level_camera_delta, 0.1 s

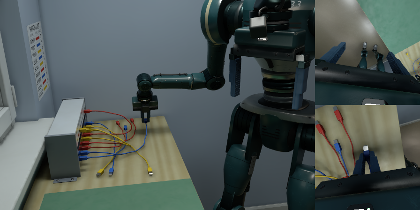R -75 554 1389, -3 94 34, 100 0 9, 14. L 191 189 573, 0 100 0, -73 0 68, 110. Base. Camera 615, -1 33 94, 100 4 0

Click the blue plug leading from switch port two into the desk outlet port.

R500487466499480500486 L500500500 B500500500
